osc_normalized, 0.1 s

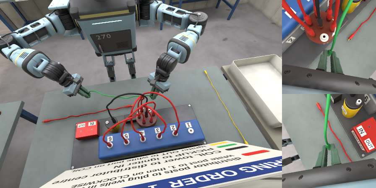R 489 -172 146, 12 40 -91, 96 -28 0, 11. L 566 191 144, 23 -33 -91, -85 -53 -3, 11. Base. Camera 934 92 765, -54 5 -84, 16 99 -4

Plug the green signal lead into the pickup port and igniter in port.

[0.065, -0.025, -0.006, 0.056, -0.016, 0.000, 0.99, -0.006, -0.091, -0.002, -0.034, -0.042, 0.105, 1.00, 0.000, 0.000, 0.000]
